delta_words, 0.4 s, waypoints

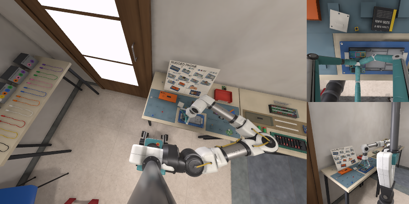R 289 933 211, -1 100 -1, 72 0 -69, 11, tips 0 -11 167, 10 6 168, -11 6 168. Base. Camera 950, -1 93 36, 100 1 0

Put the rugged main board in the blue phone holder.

R down 2 away 1 tipaway 0 close 11t500501499i497499498m503499498 B500500500
